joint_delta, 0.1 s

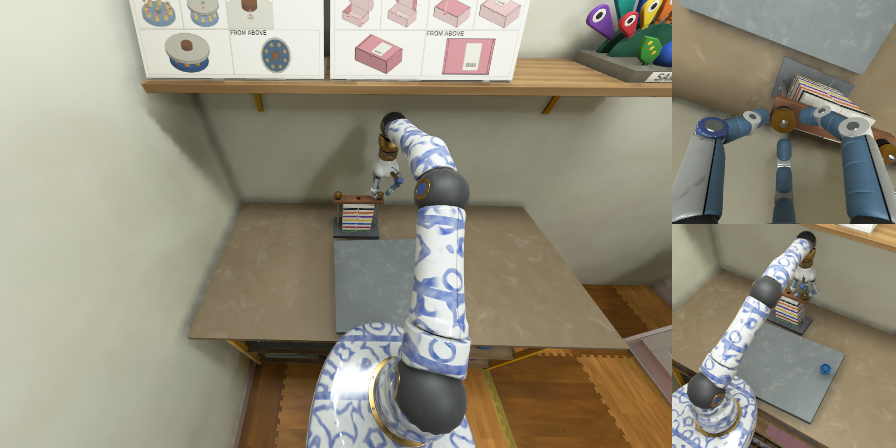R joints 12 53 27 50 -21 80 -72, 670 -7 222, 1 0 -100, 16 99 0, 38, tips 0 -27 147, 24 14 146, -23 14 147. Torso joints 574. Base. Camera 18 152 776, 66 1 -75, 1 -100 0

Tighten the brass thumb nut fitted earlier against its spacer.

R503501499519499481503501i499499500m500500500 B500500500
